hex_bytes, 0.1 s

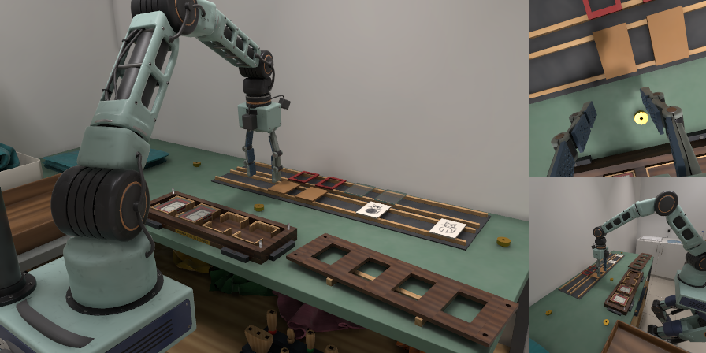R -17 429 1196, 3 100 5, 79 0 -62, 70. Base. Camera 512, -1 35 94, 100 3 0

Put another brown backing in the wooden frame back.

9038348337F17DA7FF7D9800800800
